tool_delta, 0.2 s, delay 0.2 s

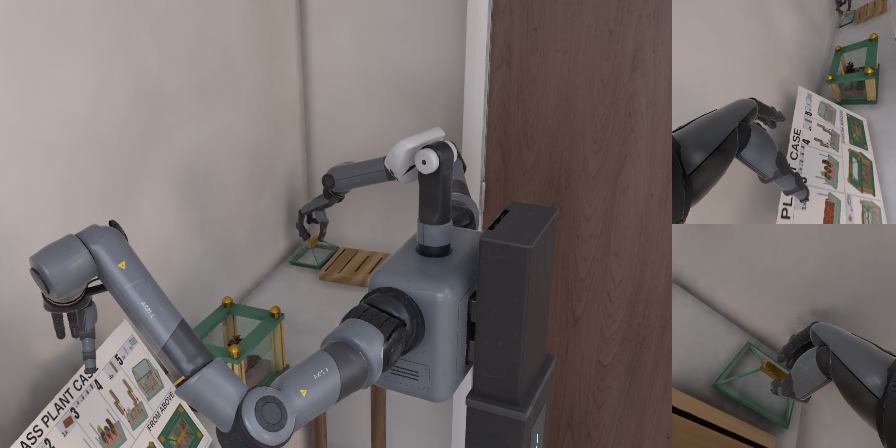R -90 945 2137, 0 100 1, -92 0 40, 28, tips 17 25 124, 26 69 124, 6 69 125, -13 40 66. L -422 682 1122, 0 100 1, 37 1 -93, 96, tips 17 13 122, 29 -106 123, 6 -107 125, -18 -107 121. Camera 1015, -1 39 92, 100 3 0

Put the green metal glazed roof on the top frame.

R500500511500500500501t500499500i500500500m500500500r500500500 L500500500500500500500
